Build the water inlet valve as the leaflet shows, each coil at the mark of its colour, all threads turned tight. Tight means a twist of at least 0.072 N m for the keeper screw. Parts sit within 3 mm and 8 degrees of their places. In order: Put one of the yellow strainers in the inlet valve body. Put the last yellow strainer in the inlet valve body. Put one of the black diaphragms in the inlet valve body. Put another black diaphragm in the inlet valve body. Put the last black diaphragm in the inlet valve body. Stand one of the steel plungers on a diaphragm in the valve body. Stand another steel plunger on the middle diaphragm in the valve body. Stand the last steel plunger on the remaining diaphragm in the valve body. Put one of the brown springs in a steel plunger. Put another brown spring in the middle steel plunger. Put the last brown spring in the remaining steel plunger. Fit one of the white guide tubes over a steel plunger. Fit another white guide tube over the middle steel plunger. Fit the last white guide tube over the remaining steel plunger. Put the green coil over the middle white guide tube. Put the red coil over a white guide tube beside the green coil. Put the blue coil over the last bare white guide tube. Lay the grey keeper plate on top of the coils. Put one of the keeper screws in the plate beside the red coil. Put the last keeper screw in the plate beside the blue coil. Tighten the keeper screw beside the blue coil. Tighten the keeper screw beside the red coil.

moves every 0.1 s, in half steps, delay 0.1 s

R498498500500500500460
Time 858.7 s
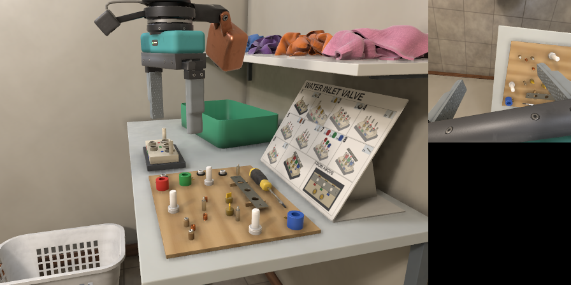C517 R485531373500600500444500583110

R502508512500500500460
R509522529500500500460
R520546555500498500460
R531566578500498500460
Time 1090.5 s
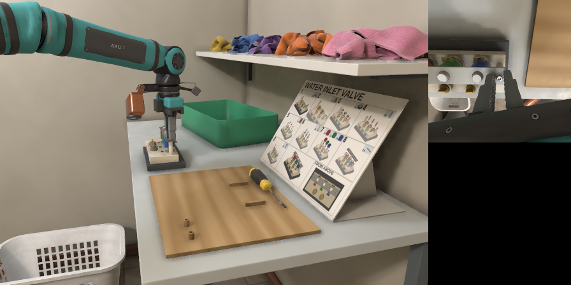C517 R467571500500600501555501417014

hold
R500496498
hold
R500496498500520500486
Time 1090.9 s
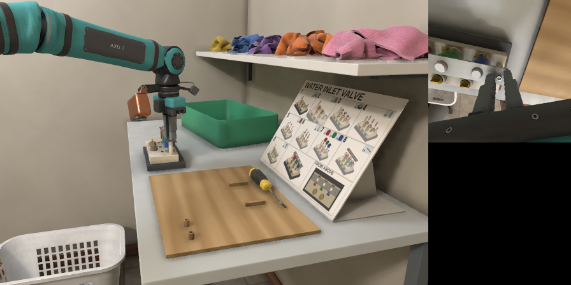C517 R467571500500600500564500424014

R500496498500562500500
R500498498500600500500
R499498496500620500500
R499498496500624502500
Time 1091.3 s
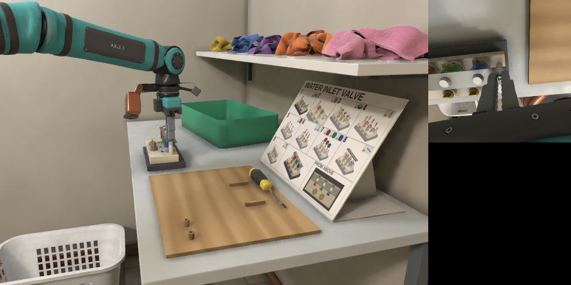C517 R467571500501600500529500404007

R500498498500624502500
R500496498500624500500
R500496498502624500500
R500496498502626498500
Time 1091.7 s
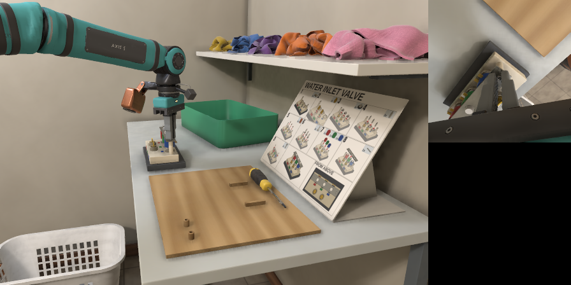C517 R467571500500600499453499412008

R500496498502626500500
R500496498502624500500
R500496498502624500500
R500496498500624498500
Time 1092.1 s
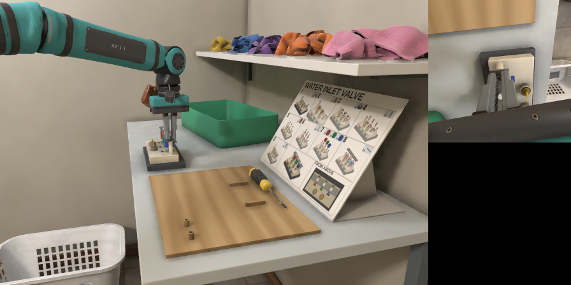C517 R467571500499600500404499471008

R502496498500626498500
R502496498500624498500
R502496498502624498500
R502496498502624498500
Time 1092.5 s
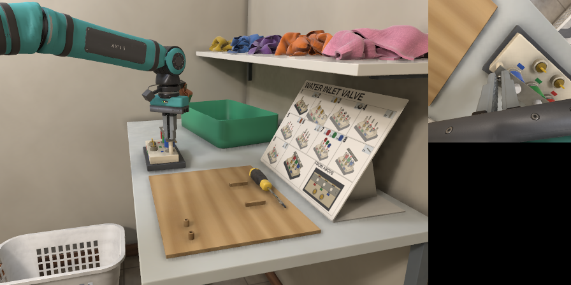C517 R467571500499600499412500547008

R502496498500626498500
R502496498500626498500
R502496498500624498500
R502496498500624498500
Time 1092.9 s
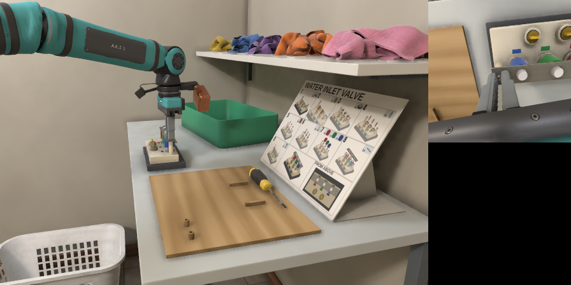C517 R466571500499600500471500596008

R502496498500624498500
R502496498500626498500
R502496498500624498500
R502496498500624500500
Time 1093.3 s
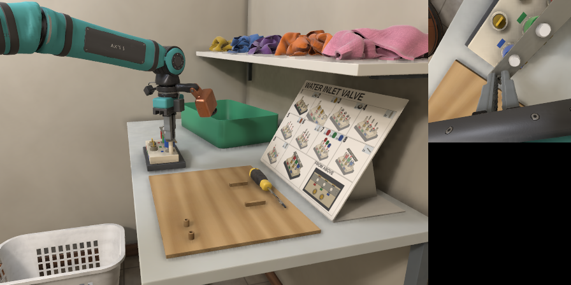C517 R466571500500600500547500588008

R502496498500624500500
R501496496500626500500
R501496496498626500500
R501496496498624500500
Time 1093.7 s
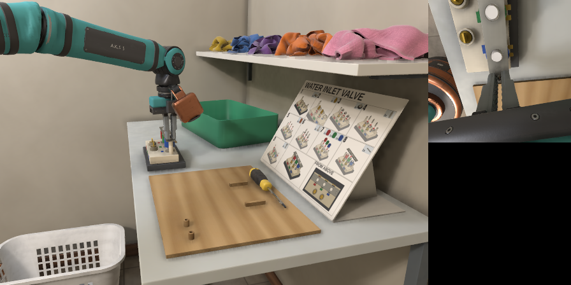C517 R467571500500600501596500529008

R501496496500624500500
R501496496500604500500
R501496496500564500500
hold
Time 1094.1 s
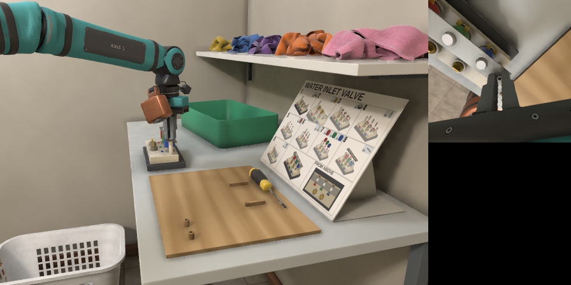C517 R467571500500600500591500459008

hold
hold
R500496498500500500500
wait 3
R501496496500454498510
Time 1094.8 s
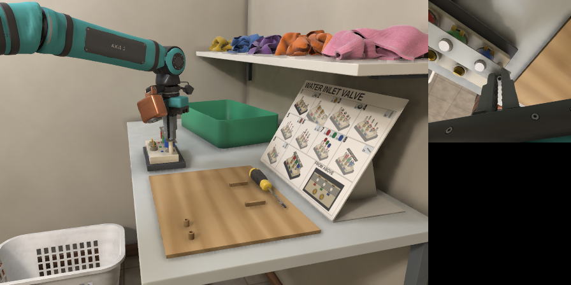C517 R467571500500600500589500454008

R501496496500410498506
R499496496500378500500
R500498498500374500500
R500498498500374500500
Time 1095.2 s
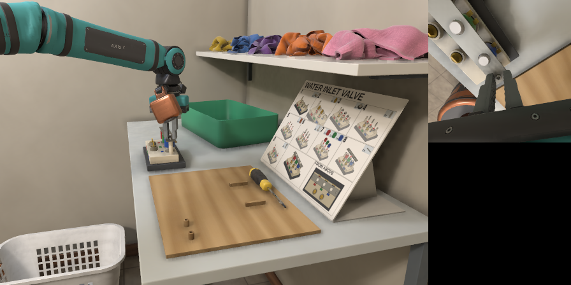C517 R467571500500600500600500495014

R500498498500372500500
R499496496500372500500
R499496496502372500500
R499498496502374500500
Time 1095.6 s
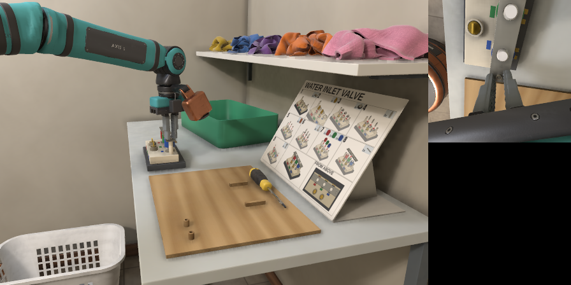C517 R467571500500600499573501569014

R498498498502374500500
R500498498500374500500
R500496498500372500500
R500496498500372500500
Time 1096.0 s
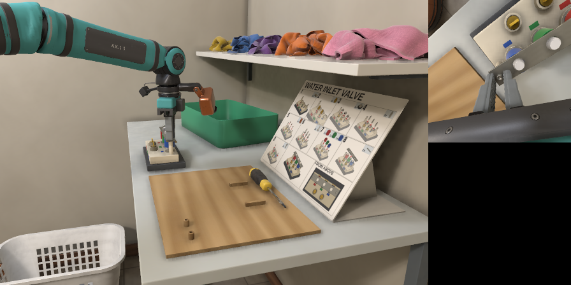C517 R467572500500600500502500600014

R500498498502372500500
R500498498502374500500
R499498496502374500500
R499496496500374500500
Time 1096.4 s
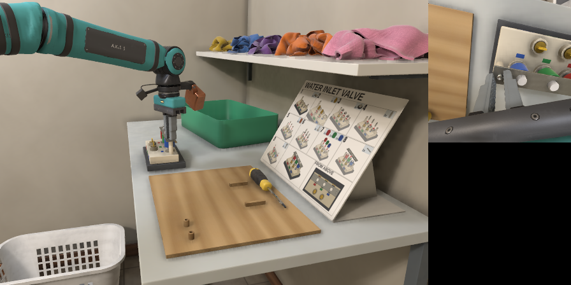C517 R467572500500600500429500571014

R499496496500372500500
R500498498500372500500
R500498498500372502500
R500498498500374502500
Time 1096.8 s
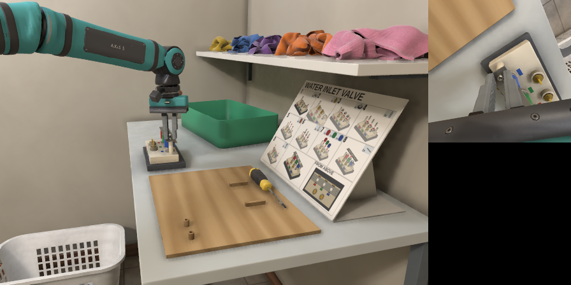C517 R467572500501600500400501498014

R500496498500374500500
R500496498500374500500
R500496498500372500500
R500498498500372500500
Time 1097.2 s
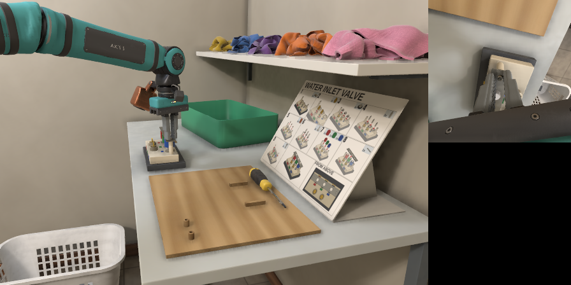C517 R467571500501600500431500427014

R500498498500372500500
R499498496498374500500
R499498496498374500500
R500498498500374500500
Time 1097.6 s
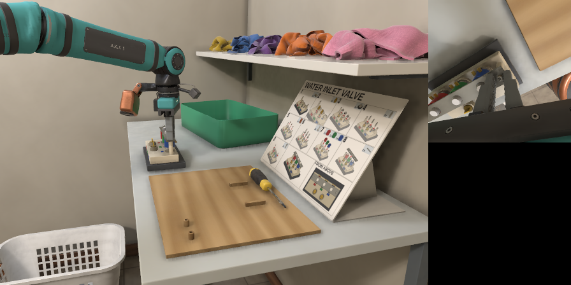C517 R467572500500600500505500400014

R500496498500400500500
R500496498500442500500
hold
hold
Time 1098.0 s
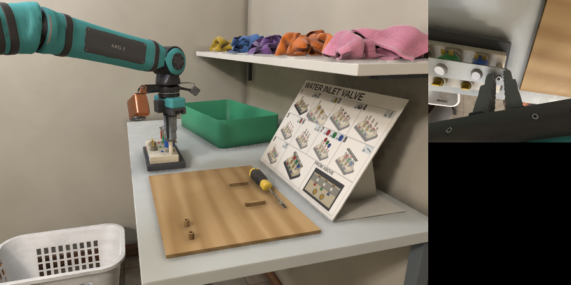C517 R467572500500600500563500422014

hold
R500498498500546500486
R500498498500588500500
R499498496500620500500
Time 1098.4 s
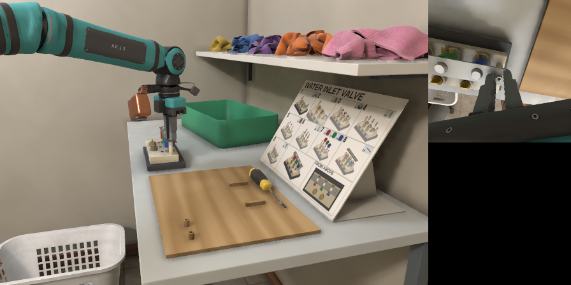C517 R467572500500600500560500420008

R499498496500624500500
R499498496500624500500
R499498496500624500500
R500498498502626500500
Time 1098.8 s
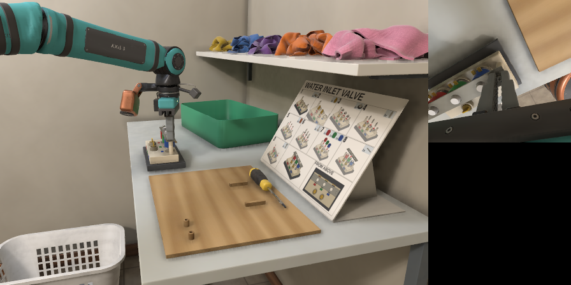C517 R467572500500600500488500401007

R500498498502626500500
R500498498502624500500
R500498498500624500500
R500498498500624498500
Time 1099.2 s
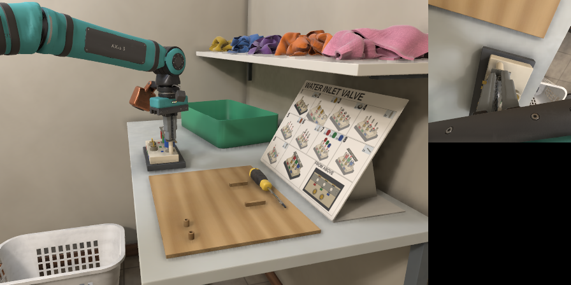C517 R467572500500600500421500439007

R500498498500626498500
R502498498502624498500
R502498498502624498500
R502496498502624498500
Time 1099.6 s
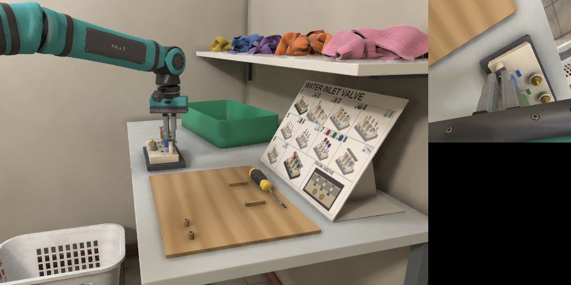C517 R467572500500600499401500512007

R502496498500626498500
R502496498500626498500
R502496498500624498500
R502496498500624498500
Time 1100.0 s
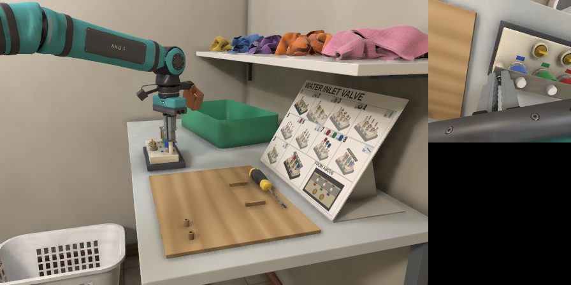C517 R466572500499600500439500579007

R502496498500624498500
R502496498500624498500
R502496498500624498500
R502496498500626498500
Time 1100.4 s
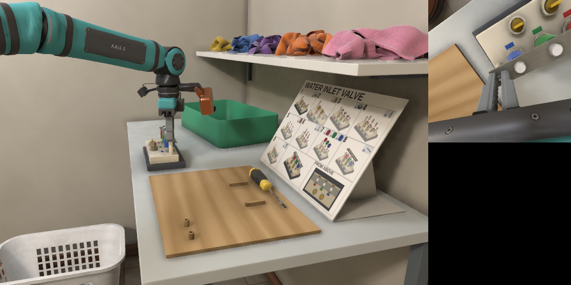C517 R466572500499600500512500599007

R501496496500626498500
R501496496500624500500
R501496496500624500500
R501496496498624500500
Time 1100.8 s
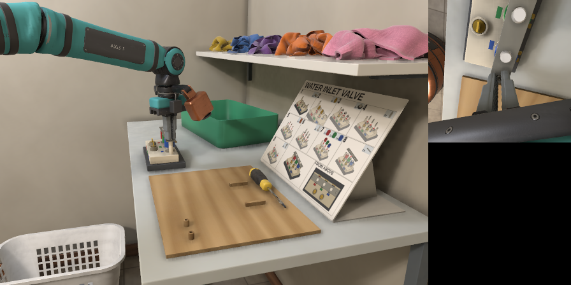C517 R467572500500600501579500561007

R501496496498624500500
R501496496498624500500
R501496496500618500500
R501496496500582500500
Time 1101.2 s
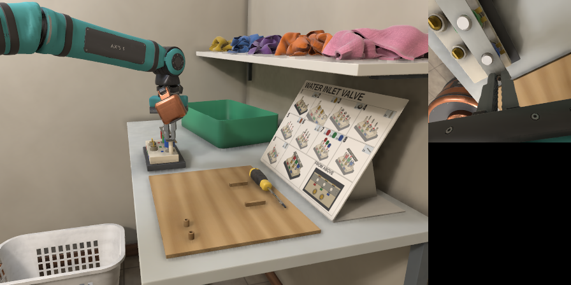C517 R467572500500600500599500488007

R501496496500540500500
hold
hold
hold
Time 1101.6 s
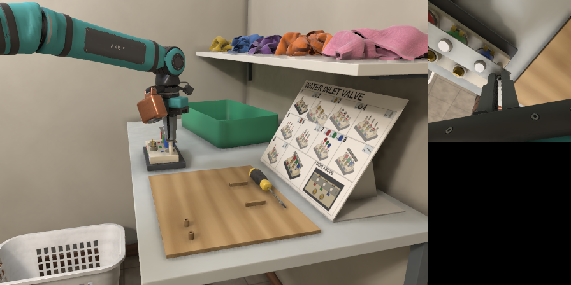C517 R467572500500600500588500453007

R500498498500500500500
hold
hold
hold
R500498498500500500500
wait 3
R499496496500458500510
R501496496500416500507
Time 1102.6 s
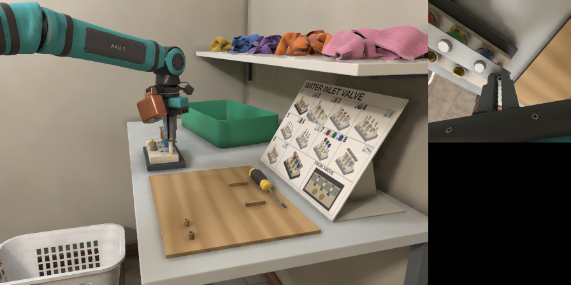C517 R467572500500600500588500453007

R501498496500386500500
R500498498500378500500
R498496498500374498500
R498496498502372498500
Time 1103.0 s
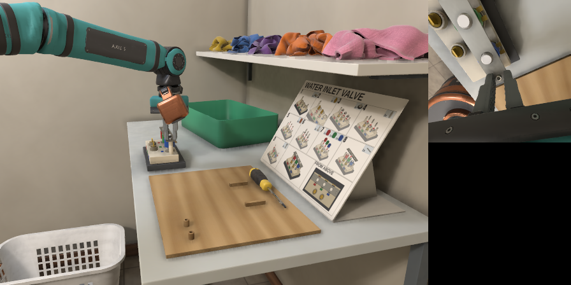C517 R467572500499600500599501511014

R499496496502372500500
R499496496500372500500
R500496498500372500500
R500498498500372500500
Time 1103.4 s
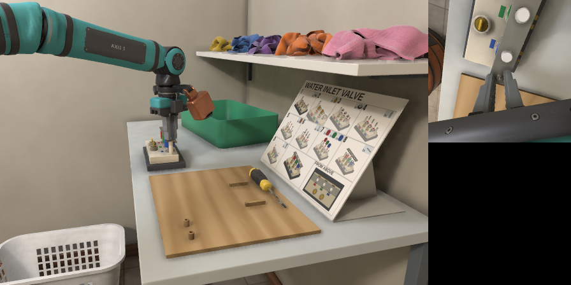C517 R467572500500600500561500579014

R500498498502374500500
R499498496502374500500
R499496496502374500500
R500496498500372500500
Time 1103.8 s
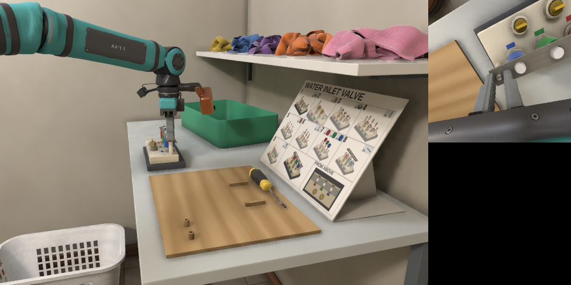C517 R467572500500600500486500599014

R500496498500372500500
R500498498500372500500
R499496496500374500500
R500496498500374500500
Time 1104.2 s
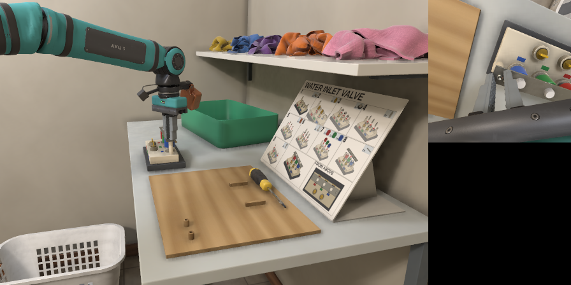C517 R467572500500600499419501558014

R500496498500372502500
R500498498500372502500
R500498498500372502500
R500498498500374500500
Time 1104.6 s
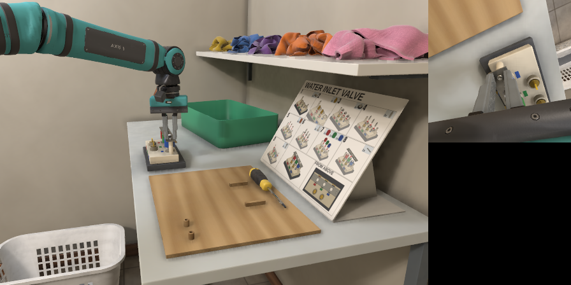C517 R467572500500600500402500482014

R500496498500374500500
R499496496500372500500
R499496496500372502500
R499498496500372500500
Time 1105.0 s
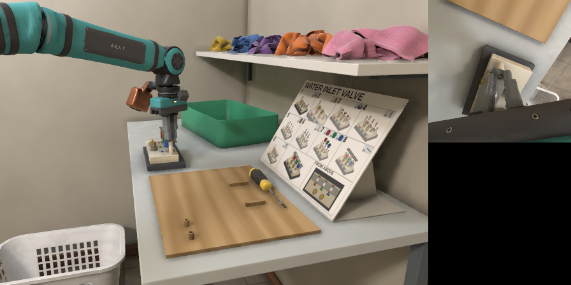C517 R467572500501600500444500417014

R500498498500374500500
R500498498500374500500
R500496498498372500500
R500498498498392500500
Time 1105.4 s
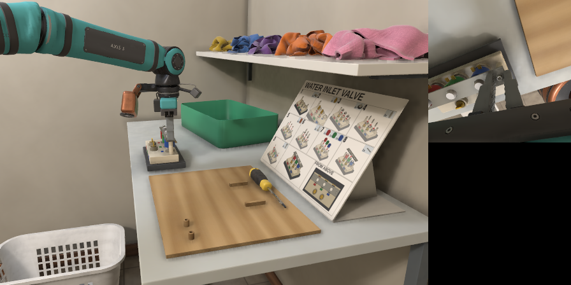C517 R467572500500600500520500402014

R500498498500434500500
hold
hold
hold
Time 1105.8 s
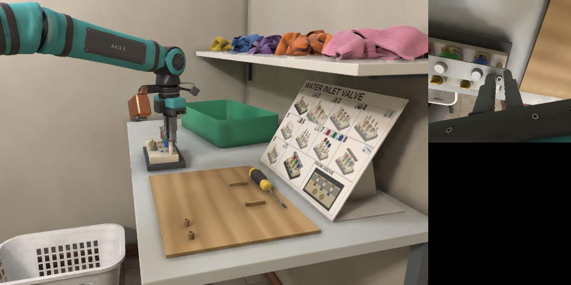C517 R467572500500600500564500423014

R500496498500544500486
R500496498500588500500
R499496496500620500500
R499496496500624500500
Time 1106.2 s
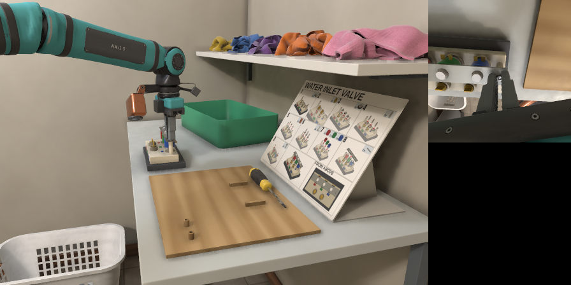C517 R467572500500600500545500411008

R500496498500624500500
R500496498500624500500
R500496498500626500500
R500496498502626500500
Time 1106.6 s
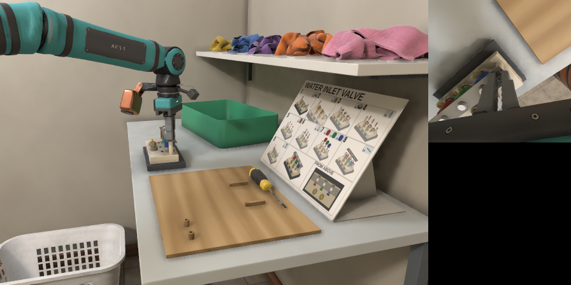C517 R467572500500600499469499405007

R500496498502624498500
R500496498502624498500
R500496498502624498500
R500496498502624500500
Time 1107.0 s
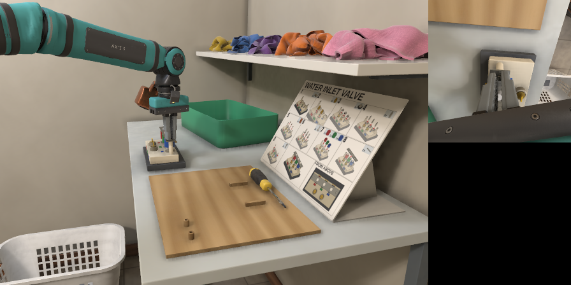C517 R467572500500600499411500455007

R500496498502624500500
R502496498500624500500
R502496498500626498500
R502496498500626498500
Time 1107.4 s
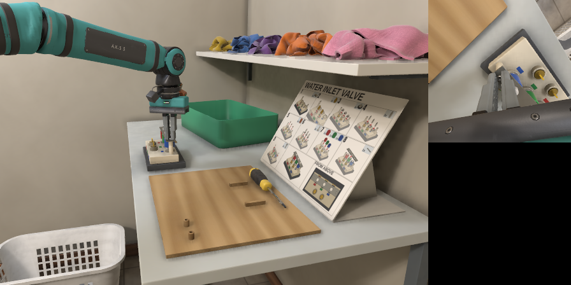C517 R467572500499600500405499531007

R502496498500626498500
R502496498500624498500
R502496498500624498500
R502496498500624498500
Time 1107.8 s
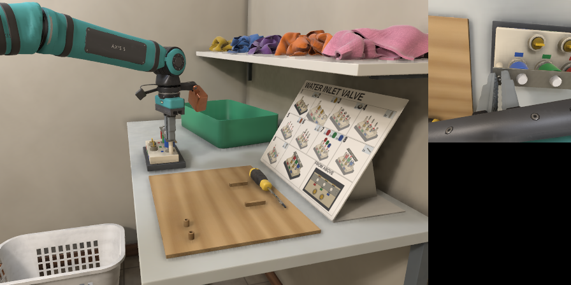C517 R466572500499600500455500589007

R502496498500624498500
R502496498500624498500
R502496498500624498500
R502496498500626498500
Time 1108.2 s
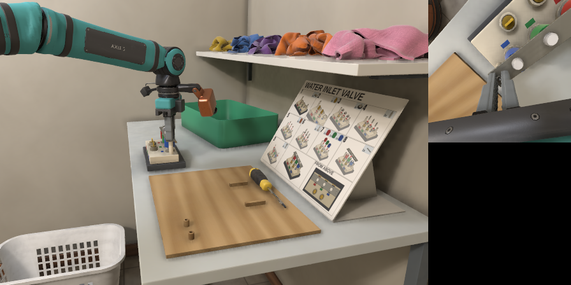C517 R466572500500600500531500595007

R502496498500626500500
R501496496500624500500
R501496496500624500500
R501496496498624500500
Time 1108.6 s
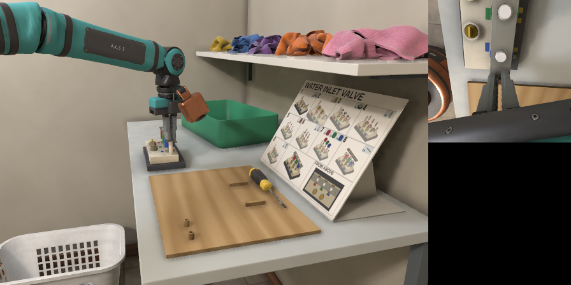C517 R467572500500600501589500545007

R501496496498624500500
R501496496498618500500
R501496496500582500500
R499496496500540500500
